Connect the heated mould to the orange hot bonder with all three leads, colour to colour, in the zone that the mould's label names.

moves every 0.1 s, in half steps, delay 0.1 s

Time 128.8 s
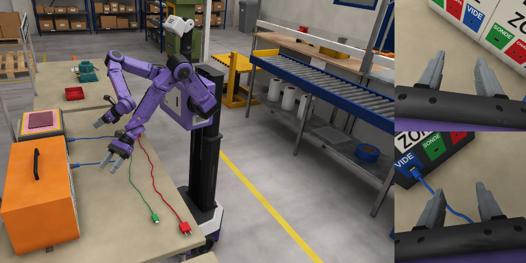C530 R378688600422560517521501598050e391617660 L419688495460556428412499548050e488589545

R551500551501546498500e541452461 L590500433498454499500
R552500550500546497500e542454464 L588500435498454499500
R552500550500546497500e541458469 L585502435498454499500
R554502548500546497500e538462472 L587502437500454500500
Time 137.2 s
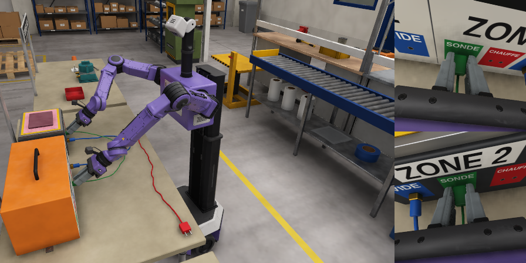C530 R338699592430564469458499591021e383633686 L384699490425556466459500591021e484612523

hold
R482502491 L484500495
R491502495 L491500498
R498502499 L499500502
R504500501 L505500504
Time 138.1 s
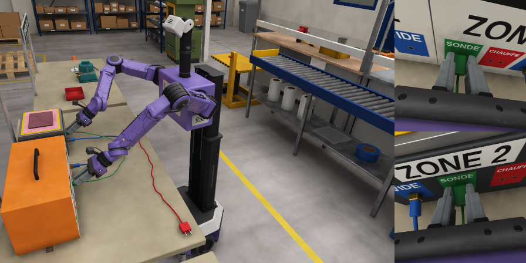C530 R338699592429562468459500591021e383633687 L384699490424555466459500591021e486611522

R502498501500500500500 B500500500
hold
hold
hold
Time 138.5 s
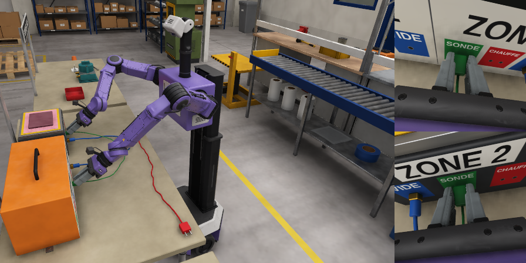C530 R338699592429562468459500591021e383633687 L384699490424555466459500591021e486611522

R502498501500500500517 L504500501500502500517
hold
hold
hold
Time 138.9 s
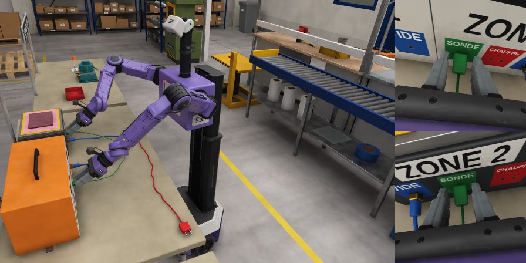C530 R338698592429562468459500591038e383633687 L385699490423555466460500592038e487612522

R506494502 L505494504
R524482509 L520480511
R545464518500502500500 L544462515500496500500
R568450527500510500500 L572448512500490500500
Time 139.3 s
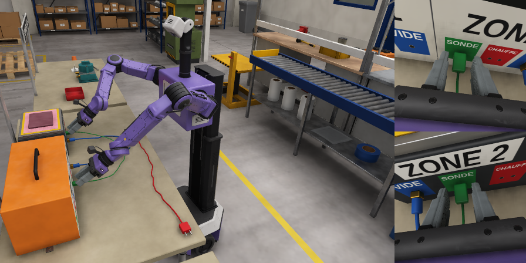C530 R341696593429562468459500591038e383631689 L387696492423555466459500591038e490608522

R581448530500518500500e508470509 L592448500500482500500
R585462528500530500500e505472481 L604462479500470500500
R584480524500538500500 L608480461501460498500
R579492520501542498500 L609492451501454498500e520452539
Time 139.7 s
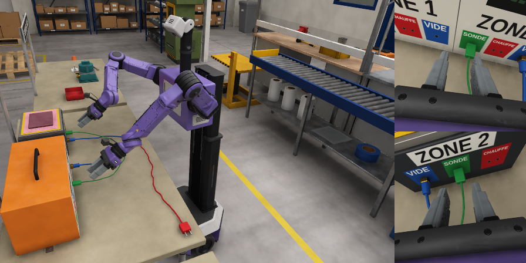C530 R355689598425562478472500596038e384626688 L404689490429554455446500584038e499598527

R577496519501544498525 L607496447500454500525e514460537
R576496520501544498500 L607496447500454500500
R577498519502544501500 L605496449500454500500
R577498519502544501500 L605498449500452500500
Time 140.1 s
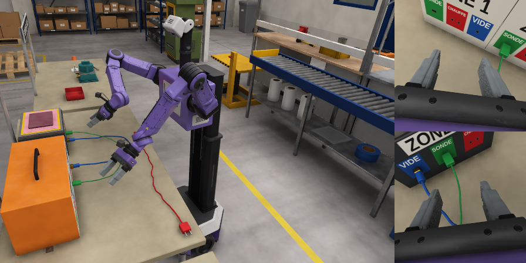C530 R369688601422563498497500600063e387619675 L423688481443555438426499567063e502592532

R576500517502544501500e537450409 L605500449498452499500
R576500517500546500500e543452414 L605502449498452499500e496482525
R576500517500546500500 L604500448498454499500e495486522
R576500517500544500500 L604500450500454500500e496490517
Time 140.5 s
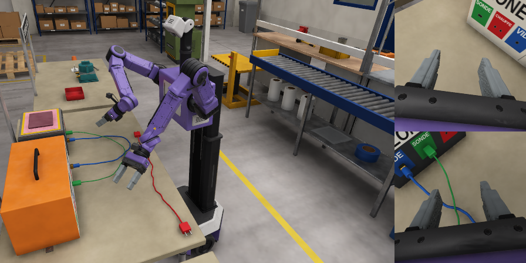C530 R382688604424562518523501597063e394611660 L441688472463554425410500544063e503589535

R576500517501544498500 L605500449500454500500
R577502516501544498500 L606500452500452500500
R577504516501544498500 L606504452501452498500
R577504516500544500500 L604504453500452497500
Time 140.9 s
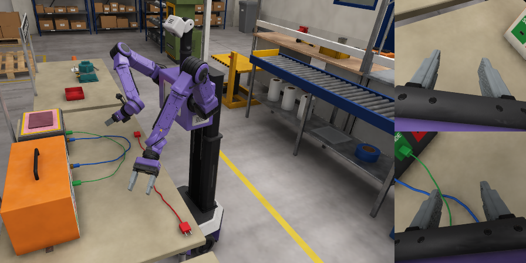C530 R395688607431562537548500588063e405604648 L459688464484555418402499518063e503588537

R577504516500544500500e556482450 L604504453500454497500e494504498
R578506514500544500500 L603504455500454500500e492506494
R580508516500542500500 L605506456500454500500e495508491
R578510514500542500500 L604508458500454500500
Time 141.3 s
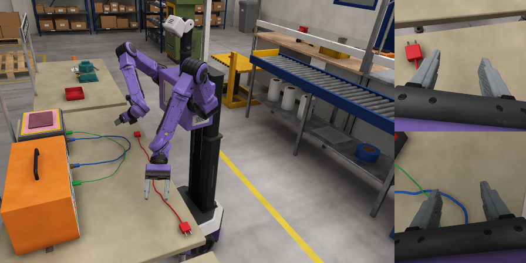C530 R409689610443562554569500573063e414601639 L477689456507555417400499491063e503588536

R578512514498542499500 L604512458498454499500
R577516513500542497500 L599516459498456499500
R570520512500538497500 L590522465500460500500
R557528510501532498500e514518473 L571528472500468500500
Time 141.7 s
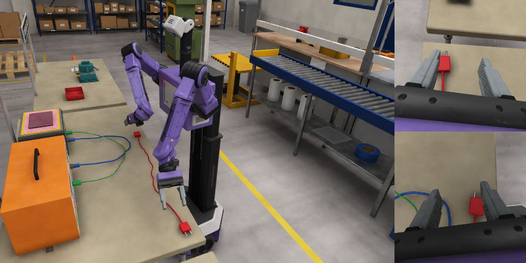C530 R422692612458562566584500554063e422601633 L494692448529555421406500465063e503592531

R538528507500522500500e496526479 L549528480500478500500
R520522504e489522488 L526520490
hold
hold
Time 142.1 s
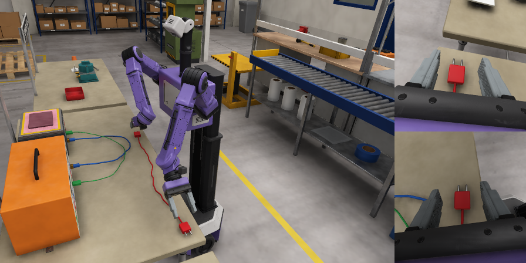C530 R427696613465562570589500545063e422604631 L501696446537555425410500456063e503595527

hold
hold
L500500500
R499500502500500500496 L500500500500498500496
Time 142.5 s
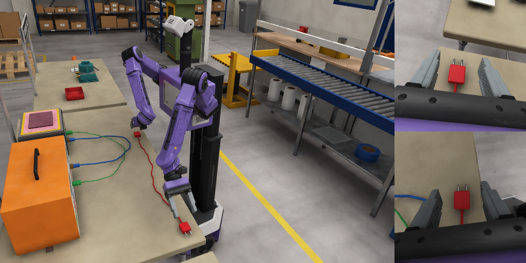C530 R427696613465562570589500545063e422604631 L501696446537555425410500456063e503595527

R493512505500506500500 L500512497
R490526510500514500500 L499526494
R487546510500520500500e469536491 L499546494500498500500e479532475
R490556510500518500500e456552490 L499558494e474540471
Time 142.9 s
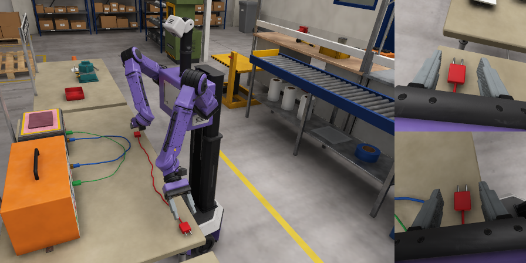C530 R426699614469562572592500539059e420606630 L501699445538555425411500455059e502598525

R491558508501514498500e459554490 L499558494500498500500
R495552506e475544490 L500550497
R497538503500504500500e488530490 L500536500
R502526501 L502526501500500500500
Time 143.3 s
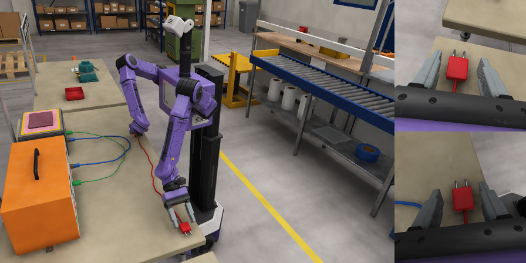C530 R425709615474562574594499533059e414615628 L501709444538555426411500454059e498605521

R500514500 L500516500
hold
hold
R500500500500500500460 L500498503500500500460
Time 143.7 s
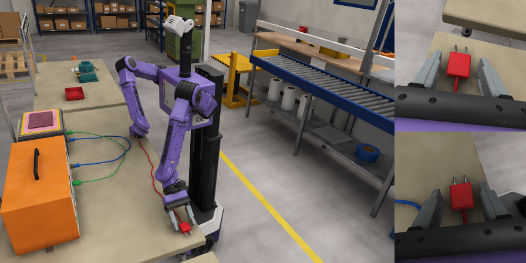C530 R425711615474562574594500533059e414616627 L500711444538554425411500454059e498606520

R502500501500500500460 L502498501500500500460
R502500501500500500460 L502500501500500500460
R500500500500500500490 L500500500500500500490
R500500500500500500490 L499500502500500500490
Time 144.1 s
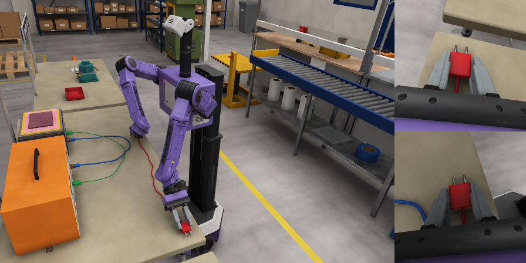C530 R425710615474562574594500533034e414616627 L501711444538555426411500454034e498606520

R500500500500500500490 L499500502500500500490
hold
L500500500
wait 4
R494478501500496500500 L493476505500502500500
R486456502500492500500 L481452511500508500500
R465436505500482500500 L455432528500518500500
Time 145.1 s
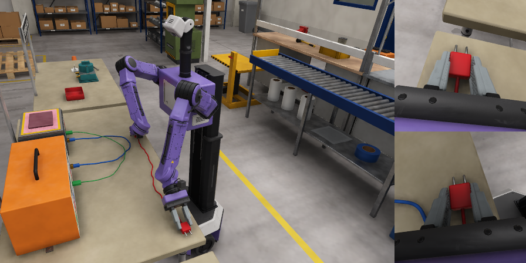C530 R424709615473562574594500534034e414614629 L500709445538555425411500455034e498604521

R446434510500472500500e486454546 L431428547500530500500
R427442511500462500500e476464552 L410438561500538500500
R418456509500456500500e467476553 L400454566500542500500
R418470506500454500500e467484550 L395470567500544500500
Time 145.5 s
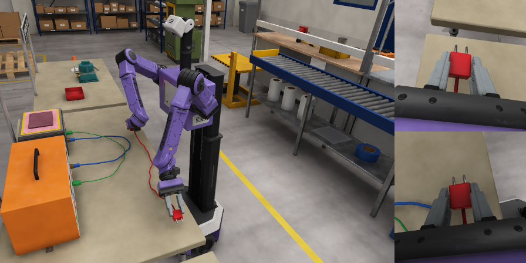C530 R415698617461563568587500550034e411607637 L488697453524555420404500471034e499593531

R418478506502454501500e460492553 L394478568500544500500
R420484507502454501500e455500556 L395484570500544500500
R420488507502454501500e450508562 L394488571500544500500
R420492507500454500500 L394490571499546502500
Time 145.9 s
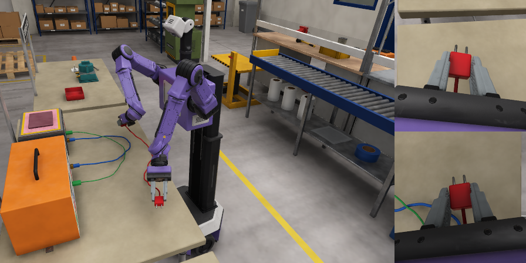C530 R401694618444562555570499572034e403606647 L470694465503554416400500497034e497589537

R421494506500456500500 L393494573499546502500e487492523
R421496506499456502500 L395496572500546500500e484494520
R422498504499454502500 L395498572500544500500e482496516
R421500503499454502500 L395500572500544500500e486500512
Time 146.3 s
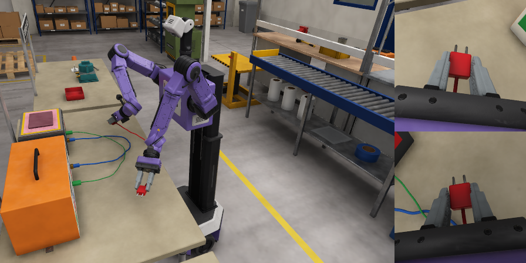C530 R387693618431562538548500588034e394610661 L451693477480554418403500524034e495588541

R422502504500454500500 L393500573500544500500e485504506
R422502501502456501500 L394502571500546500500e485506503
R422502501502454501500 L394500568502546501500e483508499
R420502500499454502500 L393502566502546501500e481512495
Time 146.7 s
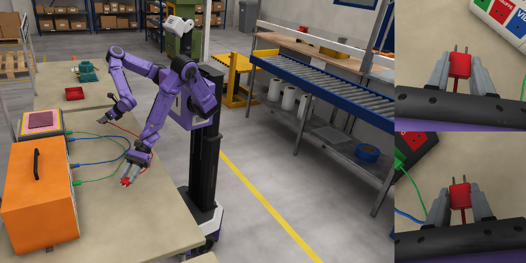C530 R373693619424562518523500597034e386620679 L433693490459554426413501549034e492589542

R422504498499454502500 L392504564502544501500e479516491
R420506497499454502500 L390506560500544500500e477522487
R420508494500454500500 L390508557499544502500e477528481
R418510490500454500500 L386512549499546502500e474534474
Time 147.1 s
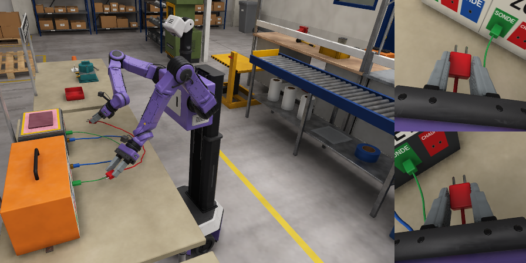C530 R359694619421562497495500600034e385630698 L414694501441554440429500570034e487592541

R417512485500454500500 L388516543502544501500e474540466
R421516483500458500500 L392518529502542501500e475546461
R428518481498462499500 L402520516500536500500
R443518482498472499500 L423520503500528500500
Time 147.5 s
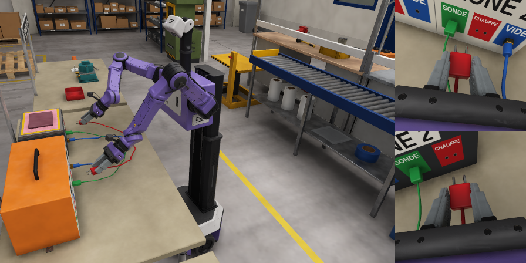C530 R345696616425562477470499595034e388634709 L395696509428554457449500586034e482599536

R457516483497480500500 L444516493500520500500
R476510488499488502500 L471510492
hold
R500500497500498500500
